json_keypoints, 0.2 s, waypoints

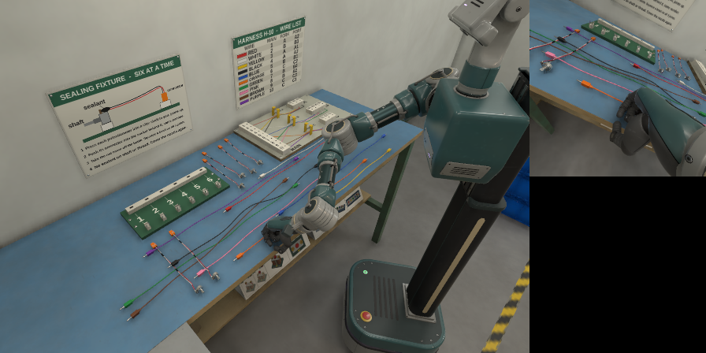R 507 257 797, 15 22 -96, 83 -56 0, 1, tips 17 36 107, 18 59 108, 6 44 74, -10 40 66, -22 39 60. Base. Camera 395 860 1608, 17 -74 -65, -98 -21 -1
{"arm": {"points": [488.5, 230.4, 912.2, 498.0, 262.9, 796.6, 515.2, 251.3, 796.6], "thumb": [17.4, 35.5, 106.5], "index": [18.4, 58.9, 107.5], "middle": [6.4, 43.8, 74.2], "ring": [-9.8, 40.3, 66.3], "little": [-21.5, 39.0, 59.8]}, "base": [0.0, 0.0, 0.000]}

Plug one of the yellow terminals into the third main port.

{"arm": {"points": [480.3, 211.2, 909.3, 490.3, 253.5, 796.4, 515.5, 236.4, 796.4], "thumb": [17.4, 28.2, 107.5], "index": [17.5, 64.4, 107.5], "middle": [6.3, 43.3, 74.0], "little": [-21.0, 39.0, 60.3]}, "base": [0.0, 0.1, 0.000]}
